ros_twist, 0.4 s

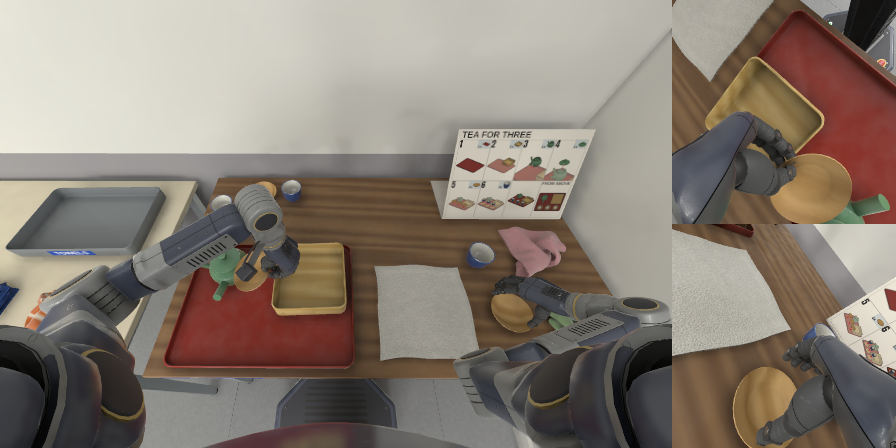R 316 -475 55, 2 1 -100, 83 56 3, 90, tips 15 -6 125, 21 100 126, 4 99 125, -12 100 121, -28 98 106. L 380 167 147, 11 58 -81, 12 80 59, 0, tips 15 -40 124, 24 -53 125, 6 -51 125, -10 -43 56, -22 -42 51. Base. Head 0 54. Camera 106 -1 730, 58 0 -81, 0 -100 0

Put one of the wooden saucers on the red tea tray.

right_twist: {linear: {x: 0.000, y: 0.000, z: 0.000}, angular: {x: 0.00, y: 0.00, z: 0.00}}
right_gripper: {position: 0.091}
right_thumb: {thumb_x: 0.000, thumb_y: 0.000, thumb_z: 0.000}
right_index: {index_x: 0.000, index_y: 0.000, index_z: 0.000}
right_middle: {middle_x: 0.000, middle_y: 0.000, middle_z: 0.000}
right_ring: {ring_x: 0.000, ring_y: 0.000, ring_z: 0.000}
right_little: {little_x: 0.000, little_y: 0.000, little_z: 0.000}
left_twist: {linear: {x: -0.144, y: 0.010, z: -0.001}, angular: {x: -0.02, y: 0.01, z: 0.08}}
left_gripper: {position: 0.000}
left_thumb: {thumb_x: 0.000, thumb_y: 0.000, thumb_z: 0.000}
left_index: {index_x: 0.000, index_y: 0.000, index_z: 0.000}
left_middle: {middle_x: 0.000, middle_y: 0.000, middle_z: 0.000}
left_ring: {ring_x: 0.000, ring_y: 0.000, ring_z: 0.000}
left_little: {little_x: 0.000, little_y: 0.000, little_z: 0.000}
cmd_vel: {linear: {x: 0.000, y: 0.000}, angular: {z: 0.000}}
head: {pan: 0.00, tilt: 0.00}
